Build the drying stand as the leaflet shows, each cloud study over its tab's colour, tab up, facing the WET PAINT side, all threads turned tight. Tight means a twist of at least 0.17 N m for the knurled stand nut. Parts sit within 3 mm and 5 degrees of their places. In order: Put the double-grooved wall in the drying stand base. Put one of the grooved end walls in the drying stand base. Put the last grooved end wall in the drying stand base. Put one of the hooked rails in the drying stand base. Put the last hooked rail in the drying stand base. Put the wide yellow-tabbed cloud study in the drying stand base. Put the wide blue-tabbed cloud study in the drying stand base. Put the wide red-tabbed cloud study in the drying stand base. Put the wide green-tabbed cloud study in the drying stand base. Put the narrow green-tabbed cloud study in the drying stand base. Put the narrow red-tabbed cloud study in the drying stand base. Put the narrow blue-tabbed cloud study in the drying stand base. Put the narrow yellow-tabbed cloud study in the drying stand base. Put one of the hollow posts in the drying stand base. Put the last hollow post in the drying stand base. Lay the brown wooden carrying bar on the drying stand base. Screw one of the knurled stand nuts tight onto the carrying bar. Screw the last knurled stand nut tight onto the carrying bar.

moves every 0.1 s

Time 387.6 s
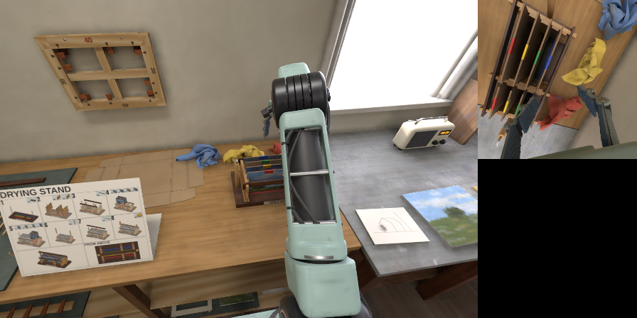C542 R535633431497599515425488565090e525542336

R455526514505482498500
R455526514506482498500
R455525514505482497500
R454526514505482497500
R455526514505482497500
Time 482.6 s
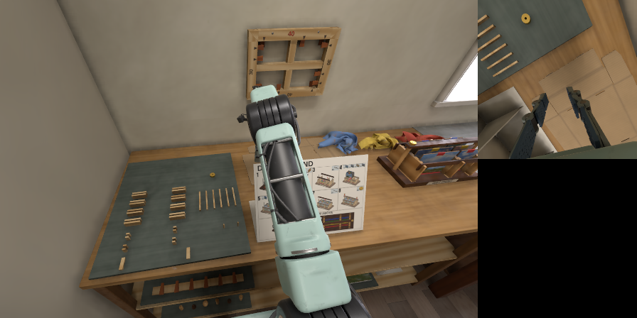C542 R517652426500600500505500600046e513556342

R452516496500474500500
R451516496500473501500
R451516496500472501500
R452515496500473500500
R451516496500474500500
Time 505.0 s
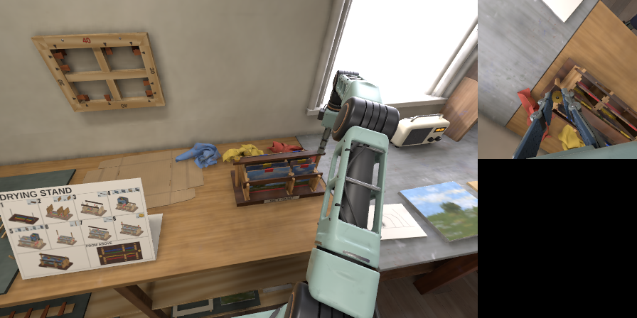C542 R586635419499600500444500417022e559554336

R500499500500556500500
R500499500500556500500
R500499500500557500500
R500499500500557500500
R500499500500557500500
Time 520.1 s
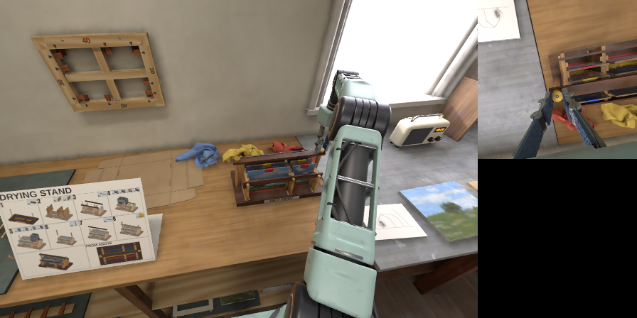C542 R586635419499600500403499476022e556554337

R500500498499556500500
R499500498499556500500
R499500498500556500500
R499500498500557500500
R499500498499556500500
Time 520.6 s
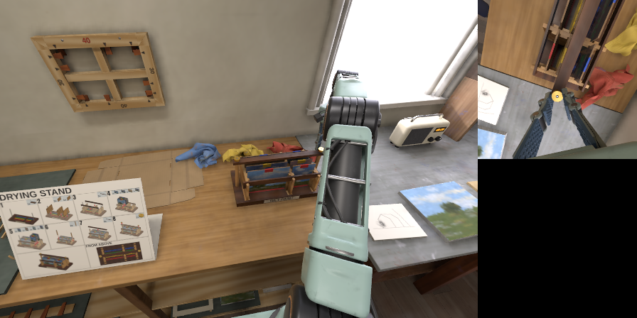C542 R586635419500600501438499579022e552554338

R499500498499556501500
R499500499500556501500
R499500499500556500500
R499500499500556500500
R499500499500556500500
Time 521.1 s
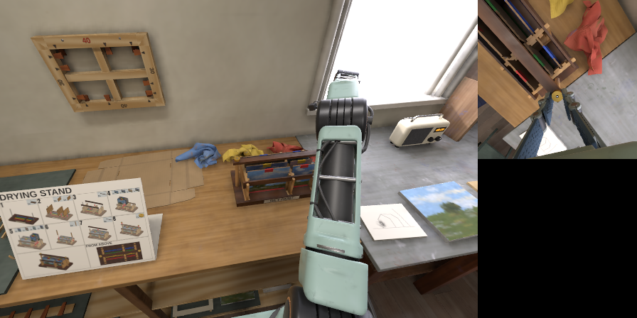C542 R586635419499600500537500593022e550555339

R499500499500556500500
R499500499500556500500
R499500500500557500500
R499500500500557500500
R499500500500552500500
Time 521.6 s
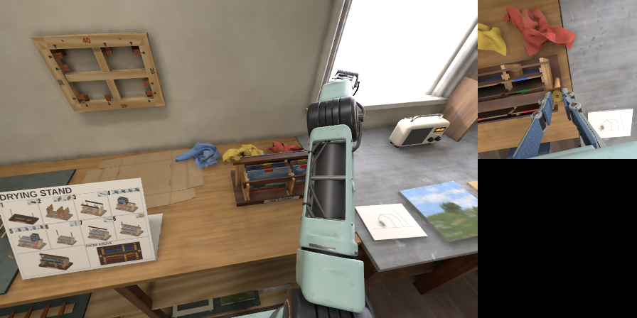C542 R586635419499600500599501514022e546556341

R500500500500533500500
hold
hold
hold
R500500500500500500510
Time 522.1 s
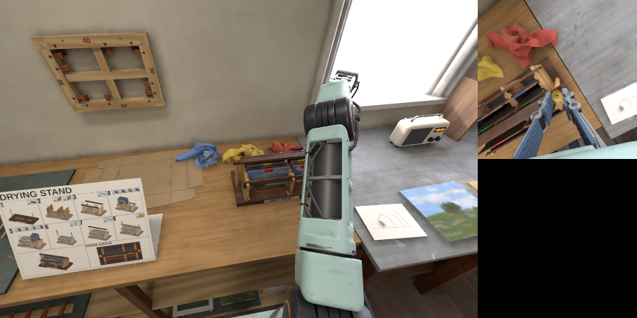C542 R586635419499600500599501485022e546556341

hold
hold
hold
R500500500500487500500
R500500500500465500500
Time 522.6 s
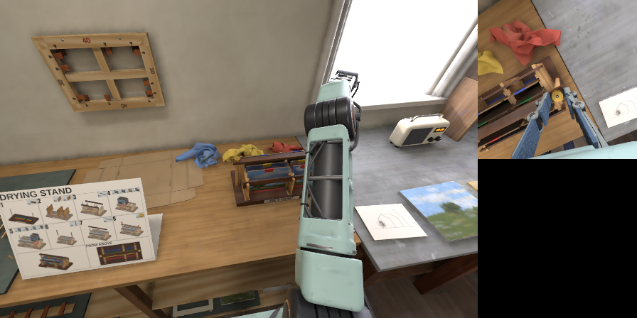C542 R586635419499600500600501499032e546556341

R500500500500450500500
R500500500499445500500
R500500500499444500500
R500500500500444500500
R501500499500443501500
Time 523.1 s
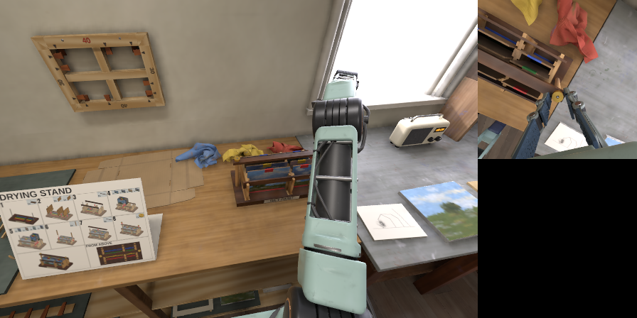C542 R586635419500600500562500579032e549555340

R501499499500443501500
R500500500500443500500
R500500500500445500500
R500500500500444500500
R500500500500444500500
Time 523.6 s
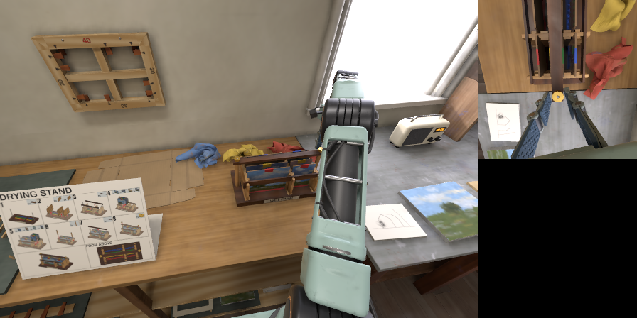C542 R586635418499600500452500588032e552555338

R500500500500443500500
R500500500500444500500
R500500500500444500500
R500500500500445500500
R500500500500443500500
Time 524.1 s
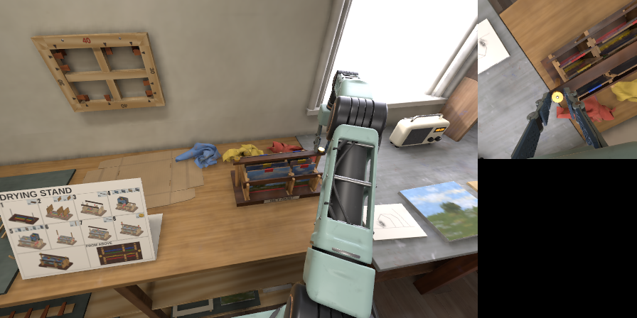C542 R586635419500600500401500514032e555554337

R501500500500444500500
R500500500500444500500
R500500500500444500500
R500500500499444500500
R500500500499444500500
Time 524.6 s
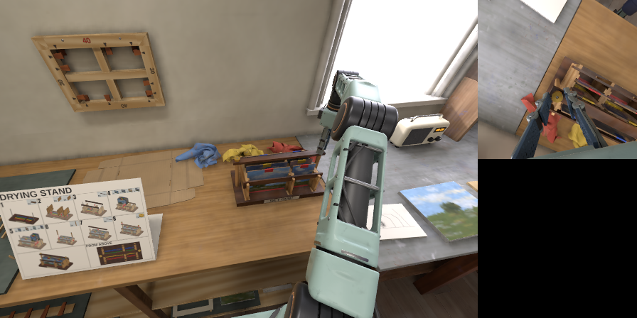C542 R586635419499600500448499415032e559554336

R500501500500444500500
R500500500500445500500
R500500500500444500500
R500500501500444500500
R500500500500456501500
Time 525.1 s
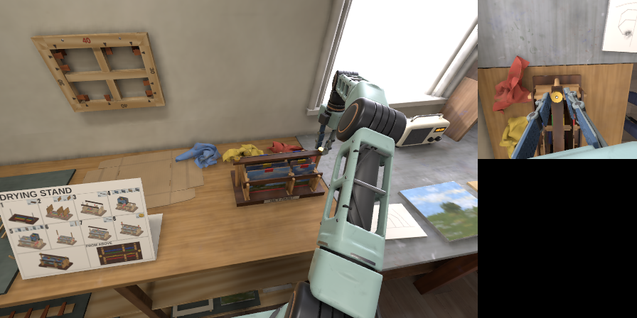C542 R586635419499600500545500411032e562555335

R500500500500479500500
R500500500
hold
hold
R500500500500500500484
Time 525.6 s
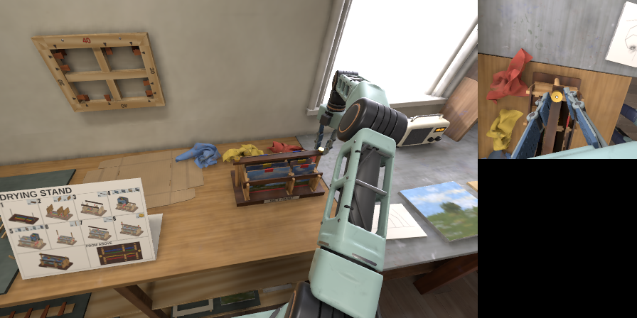C542 R586635419500600500555500416032e562555335

hold
hold
hold
hold
hold
R501500499500512500490
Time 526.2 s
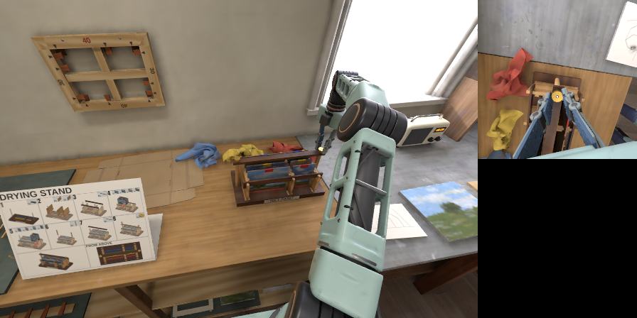C542 R586635419500600500553500415022e562555335

R501500499500533500500
R501500499500548500500
R501500499500552500500
R501500499500553500500
R500500499500554500500
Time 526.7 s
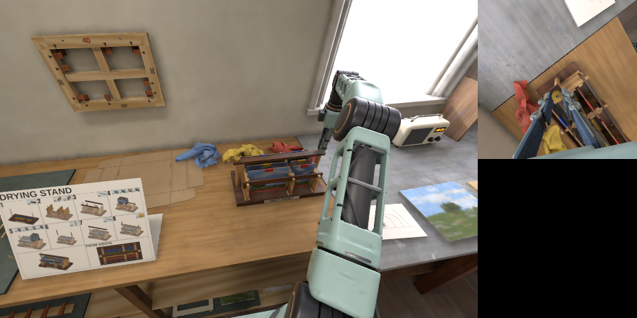C542 R586635419499600500469500405022e560555335

R500500499500554500500
R500500499500554500500
R500500499500553500500
R500500499500553500500
R500500499500553500500
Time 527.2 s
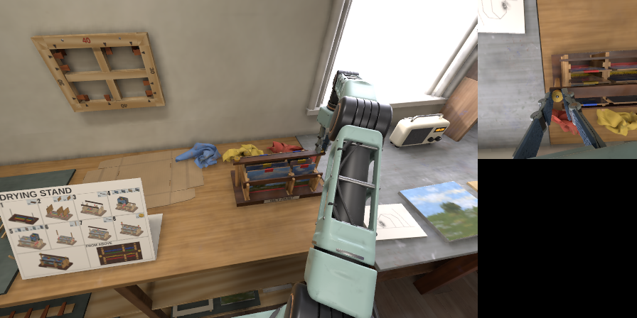C542 R586635419499600500404499473022e557554336

R500499499499553500500
R500499499499554500500
R499499499500553500500
R499499499500554500500
R499499499500553500500
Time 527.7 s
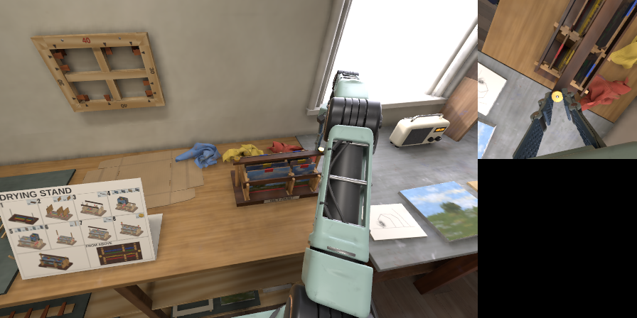C542 R586635419499600500425499566022e554554338

R499499499500553500500
R499499499499553500500
R499499499499552500500
R499499499500553500500
R498499499500553500500
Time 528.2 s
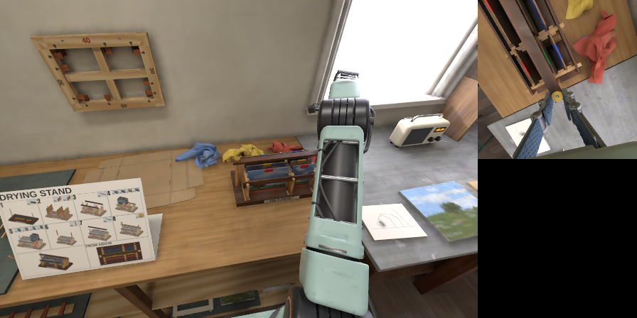C542 R586635419499600500514500599022e551555339

R498499499500552500500
R498499499500552500500
R498499499500552500500
R498499499500553500500
R498499499500553500500
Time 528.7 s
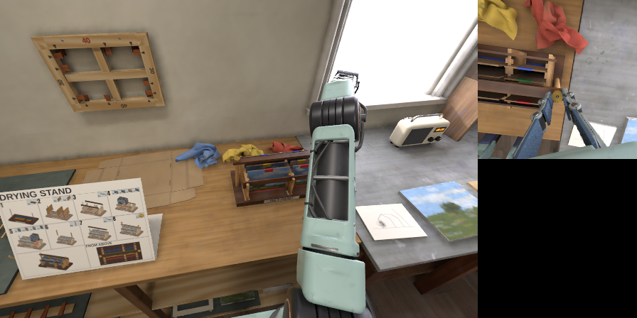C542 R586635419499600500585500553022e547555340

R498499499499541500500
R498499499499522500490
R498499500500507500490
R498500500500501500490
hold
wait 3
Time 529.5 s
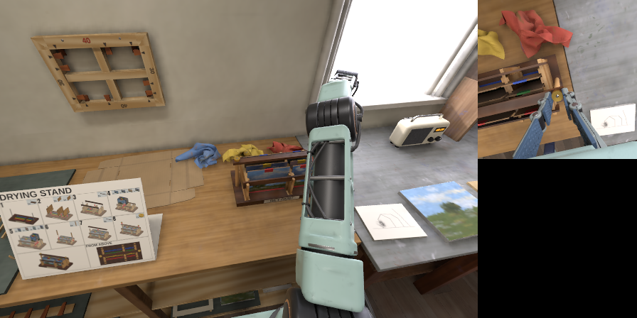C542 R586635419500600500598500517024e546556341

R498500500500500501522
hold
hold
R500500500
hold
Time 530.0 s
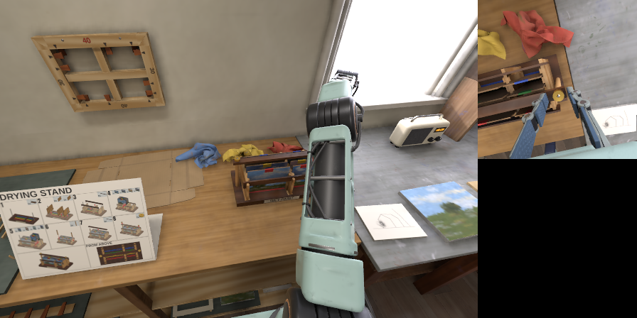C542 R585635419499600500599501517046e547556341

hold
R500492500
R500477500
R499465496
R497459490
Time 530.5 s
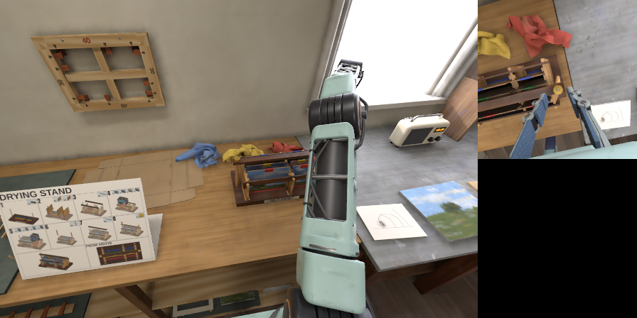C542 R585627418499600500598501517046e547553339

R493460481
R489464471
R487472468
R489478471
R493486481
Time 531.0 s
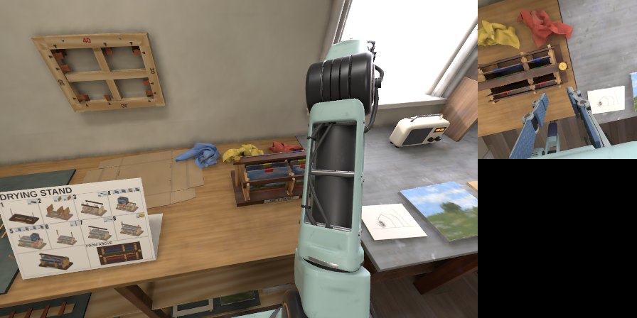C542 R580608403499600501598501517046e538533328

R497493491
hold
hold
hold
hold
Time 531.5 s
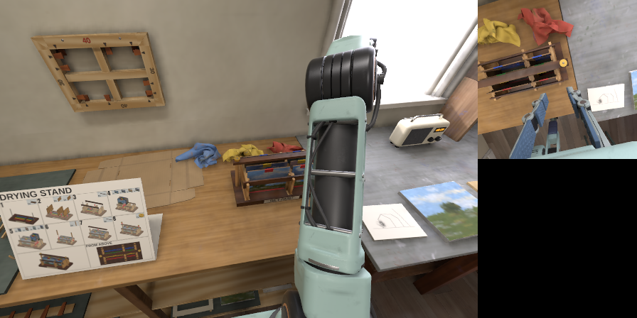C542 R579607402499600500598501517046e537531326

hold
hold
hold
hold
hold
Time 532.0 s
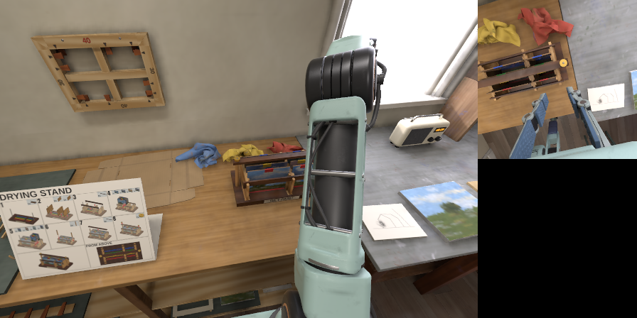C542 R579608402499600500598501517046e537531326

done
